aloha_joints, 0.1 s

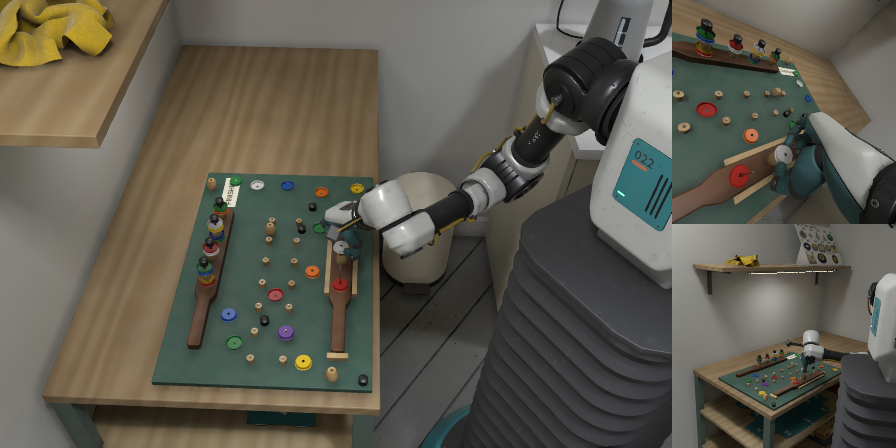R joints -15 24 117 -15 -101 88, 288 -424 80, 0 0 -100, 10 -99 0, 15, tips 17 25 107, 18 67 108, 6 45 64, -10 42 57, -22 41 52. Torso joints 441. Base. Camera 769 324 1048, -37 -60 -71, -85 53 0
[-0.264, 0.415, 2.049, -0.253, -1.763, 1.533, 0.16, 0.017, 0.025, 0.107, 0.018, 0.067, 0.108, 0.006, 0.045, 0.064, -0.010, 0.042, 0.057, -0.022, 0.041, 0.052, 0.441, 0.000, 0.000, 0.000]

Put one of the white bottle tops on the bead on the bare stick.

[-0.274, 0.419, 2.046, -0.249, -1.751, 1.542, 0.00, 0.017, 0.029, 0.106, 0.018, 0.061, 0.106, 0.006, 0.045, 0.064, -0.011, 0.043, 0.057, -0.021, 0.041, 0.052, 0.441, 0.000, 0.000, 0.000]
